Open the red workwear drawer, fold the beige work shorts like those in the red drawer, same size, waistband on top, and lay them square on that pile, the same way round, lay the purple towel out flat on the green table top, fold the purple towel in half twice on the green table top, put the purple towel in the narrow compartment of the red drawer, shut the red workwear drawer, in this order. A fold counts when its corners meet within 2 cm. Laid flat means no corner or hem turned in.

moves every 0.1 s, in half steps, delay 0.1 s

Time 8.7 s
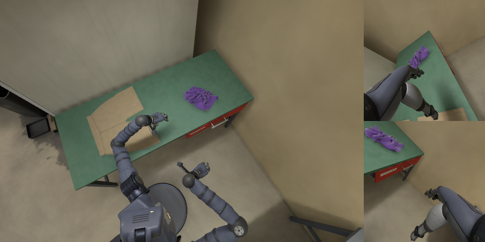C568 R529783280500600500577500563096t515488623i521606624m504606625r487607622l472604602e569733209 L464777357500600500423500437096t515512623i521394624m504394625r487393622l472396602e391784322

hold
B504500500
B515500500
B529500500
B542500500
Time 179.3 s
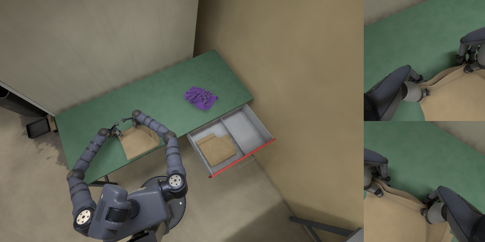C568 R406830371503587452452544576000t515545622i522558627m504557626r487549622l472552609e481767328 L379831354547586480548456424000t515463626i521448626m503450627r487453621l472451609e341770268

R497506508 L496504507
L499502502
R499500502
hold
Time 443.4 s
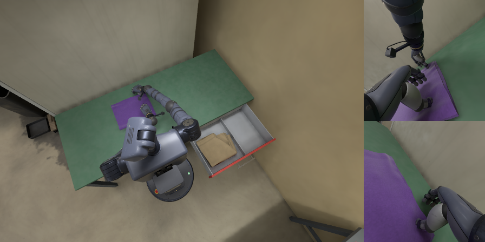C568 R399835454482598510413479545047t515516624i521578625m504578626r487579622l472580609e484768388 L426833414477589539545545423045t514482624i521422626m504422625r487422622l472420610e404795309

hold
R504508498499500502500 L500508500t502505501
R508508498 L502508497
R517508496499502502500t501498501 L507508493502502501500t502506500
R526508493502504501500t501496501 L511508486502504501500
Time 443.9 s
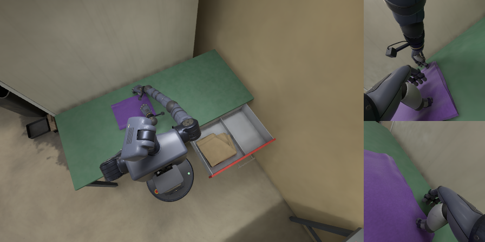C568 R401835454481598510414479546045t515518624i521578625m504578626r487579622l472580609e487770388 L426833414477589540545546423044t515481625i521422626m504422625r487422622l472420610e404795308

R535508490502504501500 L516508479499506502500t501509500
R543506485501504503500t500493501 L520506477499506502500
R544508483501506503500 L521506475500506500500t501510501
R544508483501506503500t500493500 L520508473500506500500t501510501
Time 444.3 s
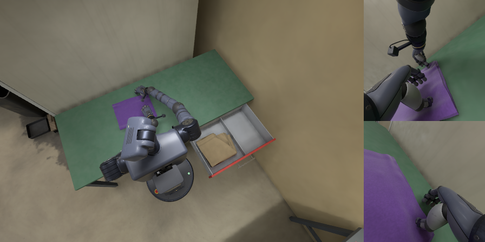C568 R408835451480597512416476549045t516518625i521578625m504578626r487579622l472580609e499776387 L430833409479589541542546422045t516482624i521422626m504422625r487422622l472420610e403797304

R542508482499506502500t500493500 L518508471500506500500t500511501
R544510481500506500500t499493500 L518508471500506500500t500511500
R544508481502506501500t499493500 L516508472500506500500t500511500
R545508479501506503500 L514508471499506502500t500511500
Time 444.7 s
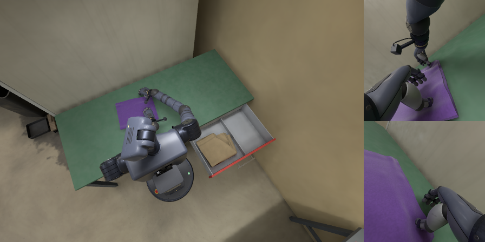C568 R416835448479597514418475552047t516516624i521578625m504578626r487579622l472580609e510781384 L434833404481589542538546420046t516483624i521422626m504422625r487422622l472420610e402798300

R543510478501506503500t499493500 L515508469499506502500t500511500e489504481
R541510477500506500500 L515510469500506500500
R540510476500506500500 L514510471500506500500
R540510476502506501500 L512510470500508500500
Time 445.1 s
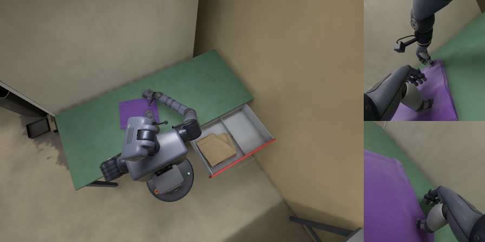C568 R424835443478596515421473555048t515515624i521578625m504578626r487579622l472580609e520785379 L437833398482588543534547419047t516484624i521422626m504422625r487422622l472420610e400799296

R538510475502506501500 L511510469499508502500t499511501
R539510473501506503500 L512508467499506502500
R539510473499506502500e543512473 L511508469500506500500
R537510472500506500500e540510471 L509510468500506500500t499512500
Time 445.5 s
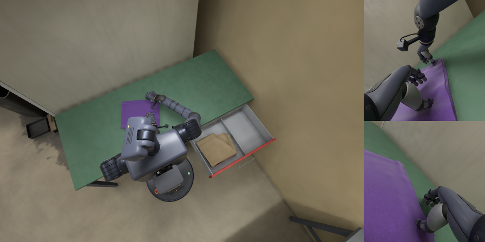C568 R432834438477596517424471559047t515516624i521578625m504578626r487579622l472580609e528788373 L440833392484588544530547417047t515484625i521422626m504422625r487422622l472420610e398800291

R536510471502506501500t500493501 L509510468499506502500
R535508468502506501500 L507510467499506502500
R535510468502506501500 L507510467500506500500
R535510468502506501500 L507510467500506500500
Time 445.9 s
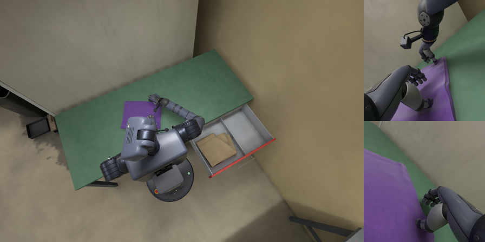C568 R439834432477595520427469561047t515516625i521578625m504578626r487579622l472580609e535791366 L442833385486588545526547416047t515484625i521422626m504422625r487422622l472420610e396800286

R533510467501506503500 L506510466499506502500e483498479
R532510466500506500500 L506510466499506502500
R532510466500506500500t501492500 L505510467500506500500
R530510465502506501500 L505510467500506500500
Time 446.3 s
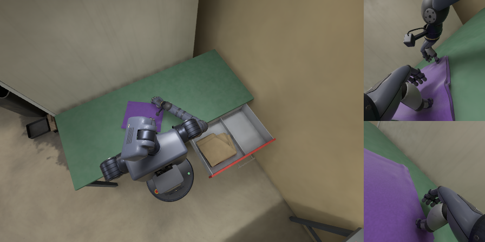C568 R445834425476595522430468564047t515516625i521578625m504578626r487579622l472580609e541792357 L443833379488588546523548415047t515484625i521422626m504422625r487422622l472420610e393800282

R525510469502506501500 L501510472500506500500
R519510474 L501510477
R514510483500502500500t501491501 L499510483499504502500t500513499
R509510489500502500500 L499510490
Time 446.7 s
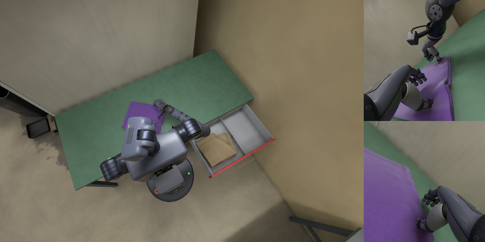C568 R449834420476594523432467566047t515516624i521578625m504578626r487579622l472580609e545793350 L443833374490588547520548414047t515484624i521422626m504422625r487422622l472420610e391800278

L499510494
Rt500491500
Rt500490500
hold
Rt500490500 Lt499512501
Re514488519
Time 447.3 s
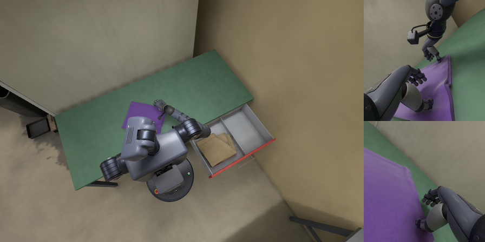C568 R449834419476594524433466566047t515516625i521578625m504578626r487579622l472580609e545794350 L443833374490588547519548414048t515485624i521422626m504422625r487422622l472420610e391799278

Re526476541 Lt499511501
Re528468549
Re523468549 Lt499511500
Re520466546
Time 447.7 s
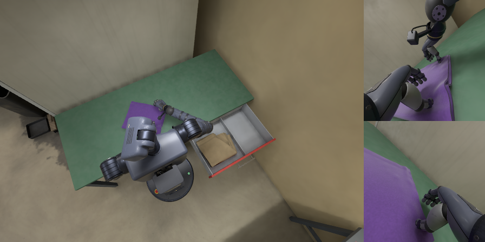C568 R449834419476594524433466566048t515515625i521578625m504578626r487579622l472580609e550788360 L443833374490588547519548414048t515485624i521422626m504422625r487422622l472420610e391800278

Rt500491500e517466544 Lt499510500
R505512496e512476529 L498510496
R507512493 L500510493
R511510486500502500500 L499510487500502500500
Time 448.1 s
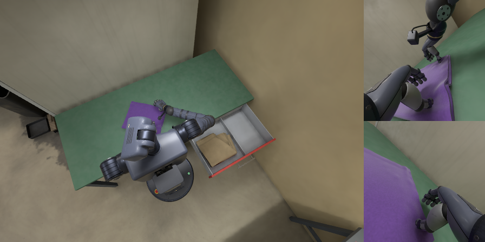C568 R449834419476594524433466566047t515516624i521578625m504578626r487579622l472580609e552782366 L443833373490588547519548414047t515484624i521422626m504422625r487422622l472420610e391800277

R516510479500504500500 L498510482500504500500
R520510470501506503500 L497510475500506500500
R524510463501506503500 L497508467499506502500
R526510457502506501500 L495508463499506502500t500511500
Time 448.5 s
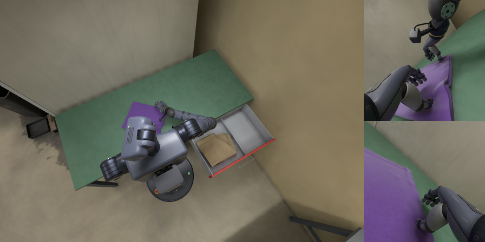C568 R453834413476594525436465568048t515516624i521578625m504578626r487579622l472580609e556784360 L443833369492588547516548414047t515484624i521422626m504422625r487422622l472420610e388799274

R524510456502508501500t501490500 L495510463502506501500e475490476
R522508455502508501500 L494510465502508501500
R519510455502506501500 L491508466500508500500
R519510455503506502500 L491508466500508500500
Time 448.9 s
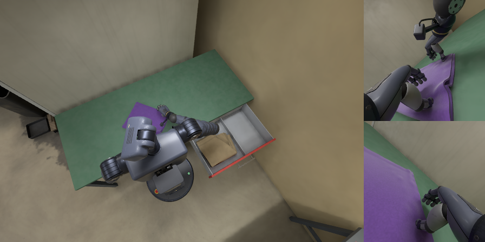C568 R457834405476593528439463571048t515515624i521578625m504578626r487579622l472580609e560785350 L442833362494587548512549413047t516484624i521422626m504422625r487422622l472420610e382796269

R519510453502508501500e513506447 L491508466499508502500t498512500
R517508452502508501500e512504448 L490508465499506502500
R514508452502508501500 L488510464500506500500
R513510454502508501500 L487510465500508500500
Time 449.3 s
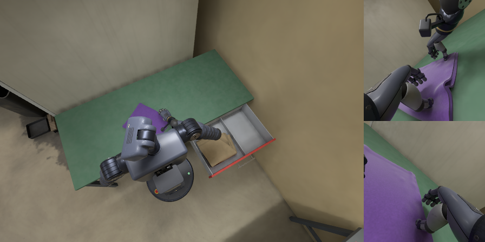C568 R460834395476592530444462573048t515515624i521578625m504578626r487579622l472580609e562786340 L440833355496587549507549413047t516484624i521422626m504422625r487422622l472420610e377794264

R512510453502508501500 L487508465500508500500
R510508452503506502500t502490501 L484508466499508502500
R510508452503506502500 L483508467501508503500t498511500
R508510451502508501500 L482510469502506501500t497511500
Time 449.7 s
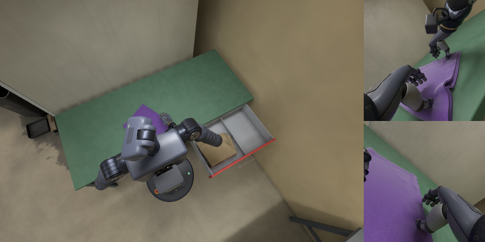C568 R463834386477591533448459575047t515516624i521578625m504578626r487579622l472580609e563787328 L438833348499587549502549413047t516484624i521422626m504422625r487422622l472420610e372789259

R505510451502508501500e496500443 L483508467500506500500
R504508450502506501500 L481508466500508500500
R503508452502506501500 L479508470500508500500
R501510451502508501500 L479508470499508502500
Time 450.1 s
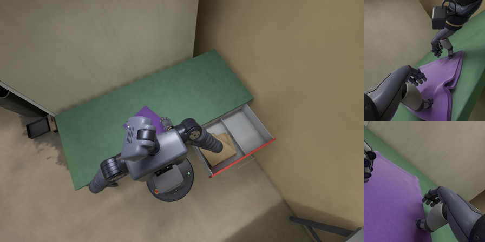C568 R463833376477591536452458577047t515516625i521578625m504578626r487579622l472580609e562786317 L434833342502587550498550413047t515484624i521422626m504422625r487422622l472420610e366784254

R499510450503508502500t501488500 L477508469499508502500e471472486
R498508448503506502500 L476508470502506501500
R497508450502506501500 L475508472502506501500
R495510452502508501500 L475508472500508500500
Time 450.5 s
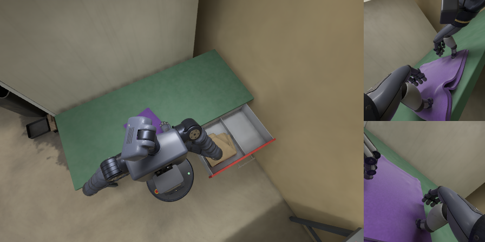C568 R463833366478590539456456578047t515516624i521578625m504578626r487579622l472580609e560785305 L430833336504587550493550414047t515484624i521422626m504422625r487422622l472420610e361779251

R494510451502508501500 L474508474500508500500
R492508450502506501500e486494462 L472508473500508500500
R489508450502506501500t502487500e490498479 L472508473500508500500
R489508457502506501500e490500486 L474508478499506502500
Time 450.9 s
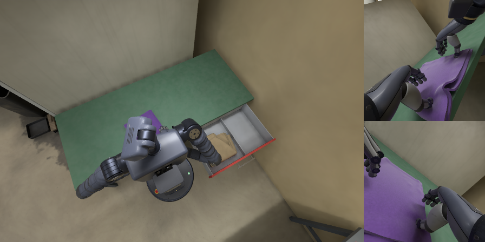C568 R461833356479589541461454580047t515516624i521578625m504578626r487579622l472580609e557784297 L425833331507587550489550414047t515484624i521422626m504422625r487422622l472420610e355772247

R491510466502506501500 L478508483501506503500
R495510475 L484508487
R495508482502502501500 L489508491500502500500
Rt502487500 L492508495
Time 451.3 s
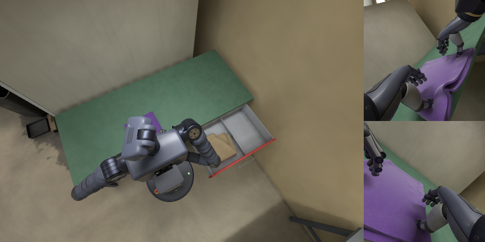C568 R460833351480588543463453580047t515516624i521578625m504578626r487579622l472580609e556783294 L422833328508587549486550415047t515484624i521422626m504422625r487422622l472420610e353768246

R499510494
Lt497512501
hold
Lt497512500
hold
R499508497
R500508496 L497510498
R502508494 L498508496
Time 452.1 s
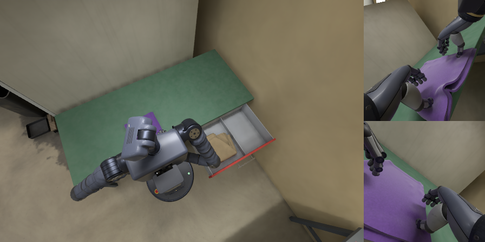C568 R460833351480588543464453580047t515516624i521578625m504578626r487579622l472580609e556783294 L422833328508587549486550414047t515484624i521422626m504422625r487422622l472420610e353767245

R503508492 L499508494t496513500
R504508491 L499508494t497513500
R505508492 L499508494
R504510493t501487501 L500508493
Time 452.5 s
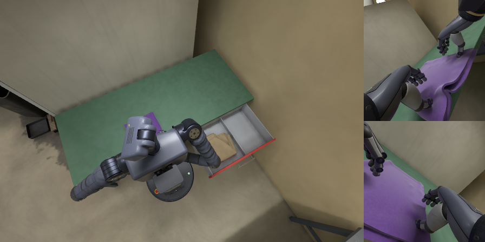C568 R460833350480588543464453580047t516516624i521578625m504578626r487579622l472580609e556782293 L422833328508587549486550415046t514484624i521422626m504422625r487422622l472420610e353767245

R503508495 Lt499514500
R503508495t500487501 L498508496
Rt499486500 L498508496t500514500
Lt500514500
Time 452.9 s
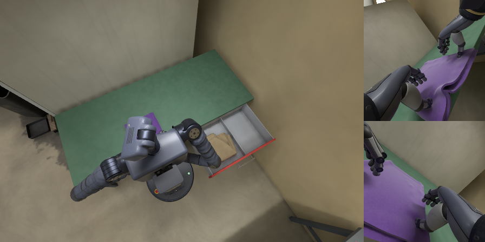C568 R461833349480588543464453580046t517517624i521578625m504578626r487579622l472580609e557782293 L422833327508587549486550415046t513483624i521422626m504422625r487422622l472420610e353767245

Rt498486500 Lt501514500
hold
Rt497485500 Lt501515500
R501508498 Lt501515500
R501504498t497485500 L498504499
R500498500t497485500 L498498499t502515500
R498490499503500499500 L499490502
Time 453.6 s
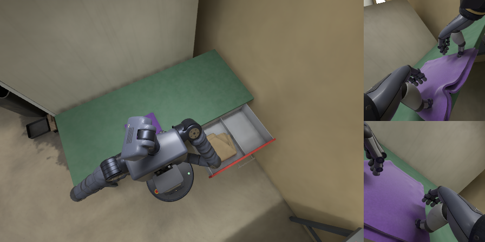C568 R461833349480588543464453580050t516513625i521578625m504578626r487579622l472580609e557782293 L422832327508587549486550414050t515487624i521422626m504422625r487422622l472420610e353767245

R498482499506498502500t497489499 L500482500503498499500
R499474497509498504500t497494499 L500474500504496500500t500507500
R507472490511496505500t498499500 L504472491509490501500t499501500
R514476483513492509500t501508501 L506476480514484500500t499492500
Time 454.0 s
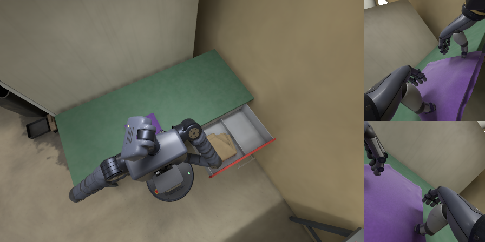C568 R461827348477585547464448577060t513503624i521578625m504578626r487579622l472580609e559781293 L422828326506585552489552416060t516497624i521422626m504422625r487422622l472420610e353766243

R520484477513492509500t502511501 L507484471516482498500t499489500
R522488474513492506500t502510500 L509488468514484500500t500490500
R521492471513492506500 L509492468514486500500t500494500
R521494471512494508500 L510496466513484499500e519514489
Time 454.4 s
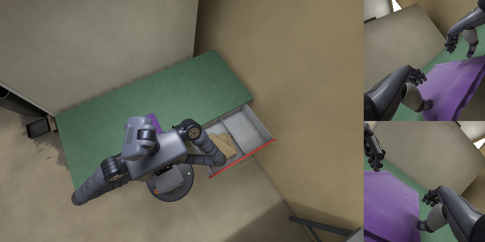C568 R465824343470579554462438569049t515515625i521578625m504578626r487579622l472580609e566777297 L423824320500579562499562421049t515486625i521422626m504422625r487422622l472420610e357768238

R523498472512494508500 L508500465514482500500
R523504472512492508500 L510502466515482503500
R523508472513490509500 L510508466515482503500
R522512474513492509500 L512512467515482503500
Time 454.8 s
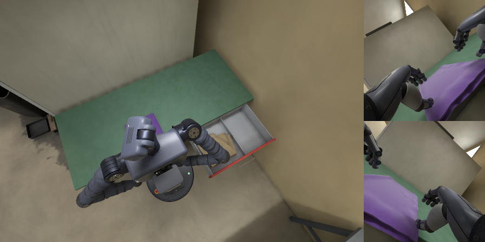C568 R469824337462571559462430561048t515515625i521578625m504578626r487579622l472580609e571774302 L425824313491571569509570429048t515485625i521422626m504422625r487422622l472420610e363772236

R521516475512492508500 L511516469515482503500
R520520477512492508500 L510520470512484503500
R516520479510494507500 L509520475511486502500
R513516484507496504500 L508516481509488501500
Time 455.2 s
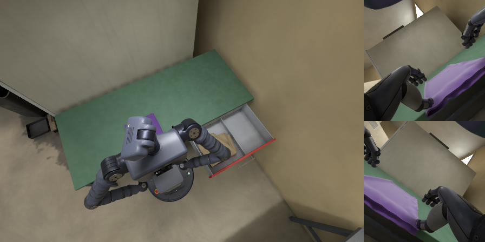C568 R473828332455564563463423552048t515515625i521578625m504578626r487579622l472580609e571775305 L427828307481564574516577438048t515485625i521422626m504422625r487422622l472420610e372778234

R509512489505496503500 L503512488506492502500
R506510494 L503508492
R502506497 L502504497502498501500
hold
